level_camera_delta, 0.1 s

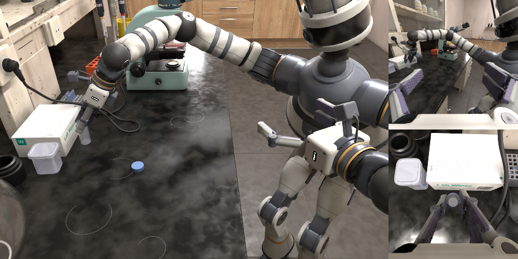R -322 468 726, -54 84 -1, -2 0 100, 26. L 178 315 503, -38 7 92, 92 -5 38, 120. Camera 539, -1 56 83, 100 1 0

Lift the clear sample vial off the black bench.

R519479489500491500474 L487512503499490500460
